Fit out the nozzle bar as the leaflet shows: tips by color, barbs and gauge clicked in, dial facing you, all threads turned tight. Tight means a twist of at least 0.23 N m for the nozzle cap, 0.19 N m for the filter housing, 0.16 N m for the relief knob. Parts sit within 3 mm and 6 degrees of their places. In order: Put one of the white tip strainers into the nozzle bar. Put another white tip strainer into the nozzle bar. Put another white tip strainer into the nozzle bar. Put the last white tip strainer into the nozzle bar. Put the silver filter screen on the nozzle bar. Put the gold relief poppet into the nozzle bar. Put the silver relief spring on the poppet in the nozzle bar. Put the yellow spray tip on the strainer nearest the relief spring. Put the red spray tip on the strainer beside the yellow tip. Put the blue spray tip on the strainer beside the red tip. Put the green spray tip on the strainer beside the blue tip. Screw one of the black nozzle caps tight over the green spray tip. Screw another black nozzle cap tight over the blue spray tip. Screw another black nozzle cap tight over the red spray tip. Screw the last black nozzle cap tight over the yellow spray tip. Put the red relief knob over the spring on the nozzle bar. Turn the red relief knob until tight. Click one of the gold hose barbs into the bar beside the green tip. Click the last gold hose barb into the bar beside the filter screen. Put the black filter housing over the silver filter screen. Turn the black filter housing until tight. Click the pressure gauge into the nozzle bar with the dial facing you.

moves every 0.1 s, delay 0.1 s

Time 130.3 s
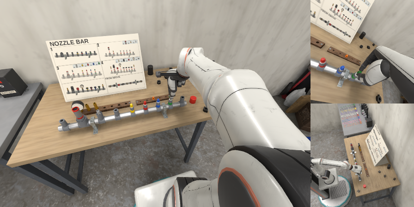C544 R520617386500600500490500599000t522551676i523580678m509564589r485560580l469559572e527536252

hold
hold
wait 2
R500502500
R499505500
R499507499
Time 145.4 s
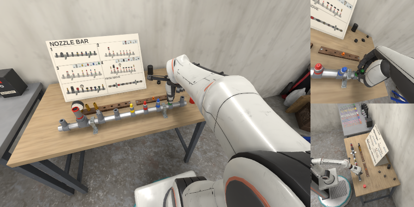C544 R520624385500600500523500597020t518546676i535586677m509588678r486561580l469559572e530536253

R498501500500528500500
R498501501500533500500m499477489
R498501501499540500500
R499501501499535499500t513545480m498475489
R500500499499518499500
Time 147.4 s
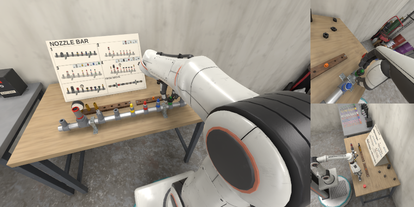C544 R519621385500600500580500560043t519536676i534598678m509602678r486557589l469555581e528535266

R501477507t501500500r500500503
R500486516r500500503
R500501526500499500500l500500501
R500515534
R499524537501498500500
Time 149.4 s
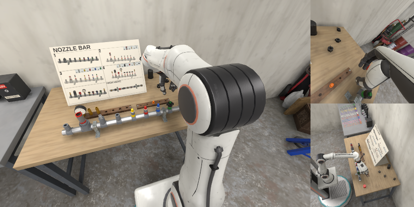C544 R518627408500600500579499562040t521536676i534597678m509598678r486557594l469555585e522536287

R501480500e500479501
R501483499e500479501
R501491499e500486501
hold
R500500499
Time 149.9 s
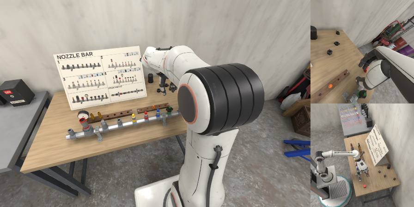C544 R518629408500600500579499562040t521536676i534597678m509598678r486557594l469555585e522537288

hold
hold
hold
B505496500
B515487500
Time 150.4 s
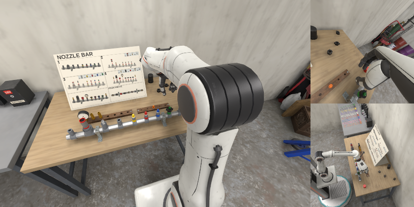C544 R518628408501600501579499562040t521536676i534597678m509597678r486557594l469555585e522537288

B527477499
B535470499
B540465499
B541464499
B540466499
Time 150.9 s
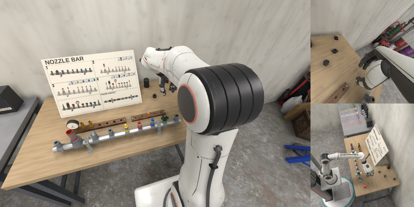C544 R518629408500600500579499562040t521536676i534597678m509597678r486557594l469555585e521537285

B533472500
B522481500
B511491500
hold
R499499498500500500500
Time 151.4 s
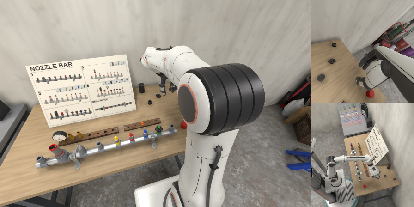C544 R518629408500600500579500562040t521536676i534597678m509597678r486557594l469555585e522537287

hold
hold
hold
hold
R500498506t501498500i500502500m500502500
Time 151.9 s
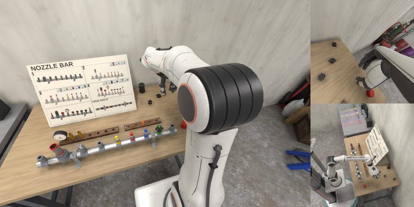C544 R518629408500600500579500562041t521536676i534597678m509598678r486557594l469555585e522537288

R500499515500499500500t501494500i500506500m500506500
R500505529500498500500
R500512541500498500500
R499518546500498500500t500499500
R499520547501497500500
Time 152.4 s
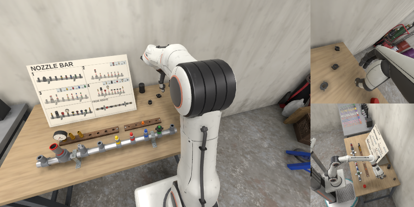C544 R518633425500600498577501564052t522530676i534603678m509603678r486557594l469555585e519543304

R499521548502497500500
R499521547502497500500
R499522547502497500500
R499522547502497500500
R499523547502497500500
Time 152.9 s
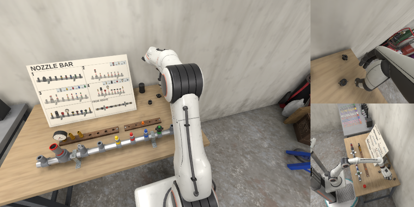C544 R517645451501600498573501568052t522530676i534603678m509603678r486557594l469555585e516558327

R499524546502497501500
R499525545502497501500
R500523540502498500500
R499519530
R500513518502499500500
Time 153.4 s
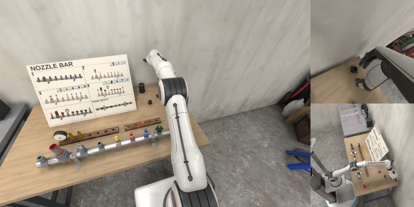C544 R516659474500600498570501571052t522530676i534603678m509603678r486557594l469555585e514582345

R500505508
hold
hold
hold
hold
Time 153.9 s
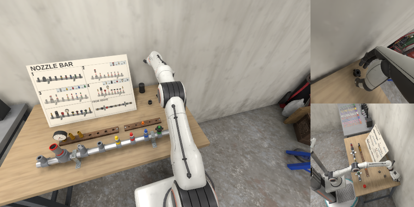C544 R516660475500600500570500572052t522530676i534603678m509603678r486557594l469555585e514585347

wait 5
R500499498
hold
hold
hold
R501504502
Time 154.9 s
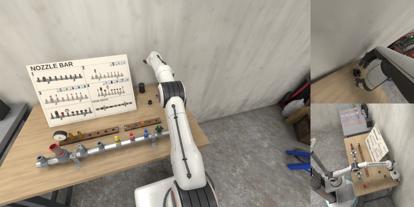C544 R516660475500600500570500572052t522530676i534603678m509603678r486557594l469555585e514584346

R501510504
R501515502
R500513500
R500507499
hold
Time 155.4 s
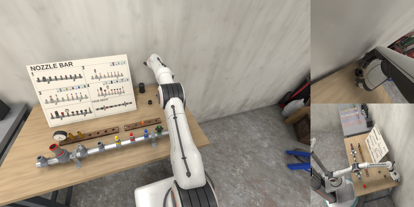C544 R516666476500600499570500572052t522530676i534603678m509603678r486557594l469555585e514588348

hold
Rt500502500i500497500m500497500
Rt500505500i500495500m500495500
Ri500495500
Rt500504500i500495500m500495500
Rt500503500i500495500m500495500
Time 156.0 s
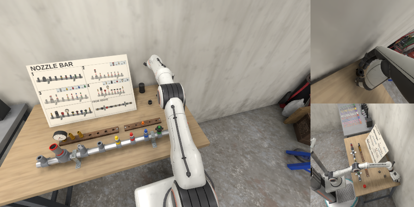C544 R516666476500600500570500572043t522534676i534598678m509599678r486557594l469555585e514588348

Rt500503500i500495500m500495500
Rt500503500i500495500m500495500
Rt500504500i500495500m500495500
Ri500495500m500495500
Rt499504500i500495500m500495500
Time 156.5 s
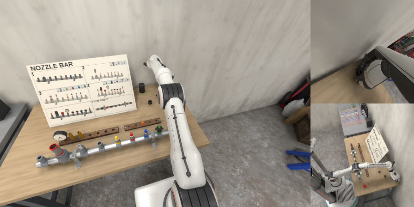C544 R516666476500600500570500572028t522540676i534589678m509589678r486557594l469555585e514588348

Rt499504500i500495500m500495500
Rt500504500i500494500m500495500
Rt500502500i500499500m500499500
Rt501507498i499498498m500498498r500500498l501500498
Rt501512497i499496498m500496498r500500496l501501496
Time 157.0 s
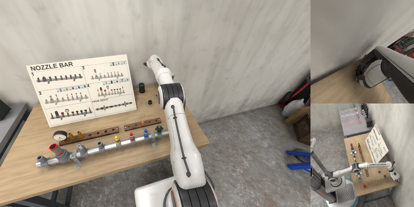C544 R516666476500600500570500572024t521540677i534585679m509586678r486557594l469555585e514588348

Rt501513496i499494498m499495497r500500496
Ri499493498m499494498r500500496l501501496
R500493497500498500500t501512497r500500496l501501497
R500486493500496500500r500501496l501501497
R501482485501491500500r500501496l500501497
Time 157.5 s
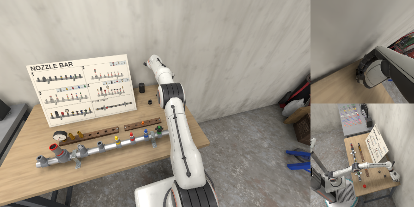C544 R516663475500600500568500574022t521543676i534585678m508586678r486557587l470557578e515584346

R500483476500487500500
R499484471500484501500r500501496l500501497
R499485465500480501500
R500485460500477500500r499501497l500501497
R500485459500477500500
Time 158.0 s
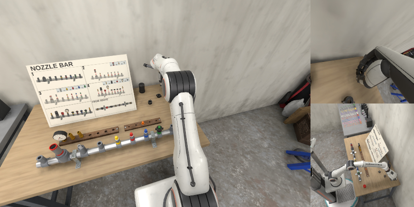C544 R516656459501600501539499592022t521543676i534585678m508586678r486559581l469559574e520559329

R499487460499477501500r499502498
R499489462499478501500
R500491465499479501500
R500493467499481501500
R500494469499482501500
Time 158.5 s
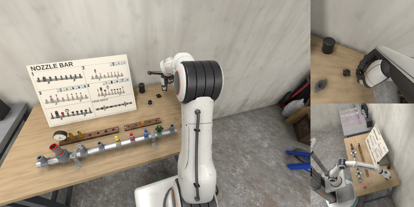C544 R515651441501600501503499600022t521543676i534585678m508586678r485560580l469559573e525546311

R500496474499485501500
R500499481499489501500
R500501489498493501500
hold
R500499499
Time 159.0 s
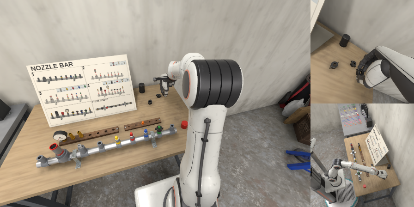C544 R515650430500600500481500598022t521543676i534585678m508586678r485560580l469559572e527543305

hold
hold
B497504500
B489513500
B480524500
